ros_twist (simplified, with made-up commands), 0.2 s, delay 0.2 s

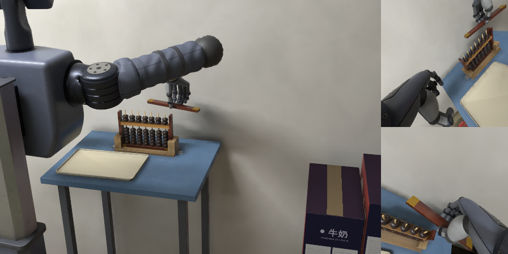R 626 -215 1046, -1 7 -100, 100 -8 -2, 19, tips 16 30 124, 21 65 125, 4 64 125, -12 64 121, -28 62 109. L 468 120 1077, 0 0 -100, -98 19 0, 40, tips 15 -9 115, 15 -85 117, 6 -44 74, -10 -40 66, -22 -40 59. Camera -1049 -842 1707, 87 29 -39, 31 -95 -2

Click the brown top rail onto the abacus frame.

right_twist: {linear: {x: -0.062, y: 0.193, z: 0.024}, angular: {x: -0.01, y: -0.01, z: 0.24}}
right_gripper: {position: 0.005}
right_thumb: {thumb_x: -0.005, thumb_y: 0.001, thumb_z: 0.002}
right_index: {index_x: 0.000, index_y: 0.000, index_z: 0.000}
right_middle: {middle_x: 0.000, middle_y: 0.000, middle_z: 0.000}
right_ring: {ring_x: 0.000, ring_y: -0.007, ring_z: -0.004}
right_little: {little_x: 0.000, little_y: 0.000, little_z: 0.000}
left_twist: {linear: {x: 0.000, y: 0.000, z: 0.000}, angular: {x: 0.00, y: 0.00, z: 0.00}}
left_gripper: {position: 0.040}
left_thumb: {thumb_x: 0.000, thumb_y: 0.000, thumb_z: 0.000}
left_index: {index_x: 0.000, index_y: 0.000, index_z: 0.000}
left_middle: {middle_x: 0.000, middle_y: 0.000, middle_z: 0.000}
left_ring: {ring_x: 0.000, ring_y: 0.000, ring_z: 0.000}
left_little: {little_x: 0.000, little_y: 0.000, little_z: 0.000}
